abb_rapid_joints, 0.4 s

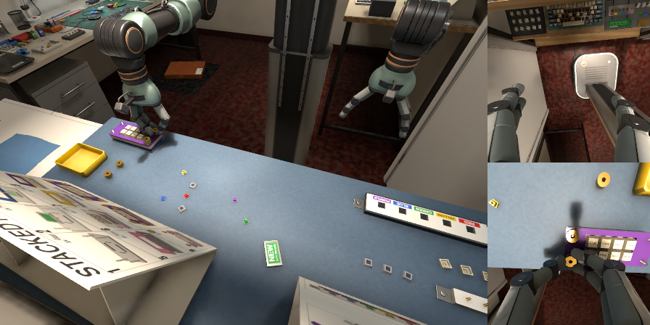R joints -7 7 104 7 -97 86, 380 -273 47, 0 0 -100, 11 -99 0, 6, tips 0 -12 145, 12 11 146, -12 11 147. L joints -46 12 132 9 -85 90, 173 263 62, -1 -1 -100, -13 -99 1, 126, tips 0 75 145, 12 -74 147, -12 -74 147. Torso joints 902. Base. Camera 757 151 471, -61 -27 -75, -37 93 -3
T_ROB_R: MoveAbsJ [-6.6,7.2,103.9,7.1,-97.2,85.6], vmax, fine, tool0;
T_ROB_R: g_MoveTo 6.4;
T_ROB_R: Set_thumb [0.0,-12.2,145.0];
T_ROB_R: Set_index [11.5,11.5,146.1];
T_ROB_R: Set_middle [-11.5,11.2,146.6];
T_ROB_L: MoveAbsJ [-46.2,11.8,131.9,8.6,-85.5,90.3], vmax, fine, tool0;
T_ROB_L: g_MoveTo 126.1;
T_ROB_L: Set_thumb [0.0,75.2,145.4];
T_ROB_L: Set_index [11.5,-74.1,146.5];
T_ROB_L: Set_middle [-11.5,-74.1,146.5];
Set_torso [902.3];
Set_base [0.0,0.0,0.0];

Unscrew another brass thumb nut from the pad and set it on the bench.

T_ROB_R: MoveAbsJ [-7.2,7.7,104.4,7.5,-97.0,33.3], vmax, fine, tool0;
T_ROB_R: g_MoveTo 0.0;
T_ROB_R: Set_thumb [0.0,0.8,138.9];
T_ROB_R: Set_index [11.5,2.3,141.9];
T_ROB_R: Set_middle [-11.5,0.1,142.5];
Set_base [-0.1,0.0,0.0];
